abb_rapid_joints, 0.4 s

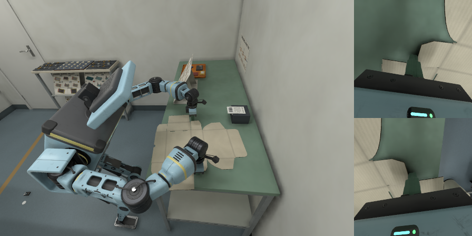R joints 122 18 -86 69 -93 92 -133, 624 -106 20, 0 0 -100, 8 -100 0, 0. L joints 122 47 -86 85 -92 92 -138, 593 312 20, 0 0 -100, 8 -100 0, 0. Torso joints 291. Base. Camera 622 -586 802, -12 76 -64, 99 8 -8
T_ROB_R: MoveAbsJ [122.3,18.0,-86.0,69.4,-93.0,92.4,-133.1], vmax, fine, tool0;
T_ROB_R: g_MoveTo 0.0;
T_ROB_L: MoveAbsJ [122.2,47.2,-86.3,84.9,-91.8,91.8,-138.0], vmax, fine, tool0;
T_ROB_L: g_MoveTo 0.0;
Set_torso [291.2];
Set_base [0.0,0.0,0.0];

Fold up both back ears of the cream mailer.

T_ROB_R: MoveAbsJ [125.2,15.5,-84.7,67.9,-91.3,95.4,-132.0], vmax, fine, tool0;
T_ROB_R: g_MoveTo 0.4;
T_ROB_L: MoveAbsJ [125.0,45.1,-84.8,84.5,-90.1,95.4,-136.3], vmax, fine, tool0;
T_ROB_L: g_MoveTo 0.3;
Set_base [-0.1,-0.1,0.0];
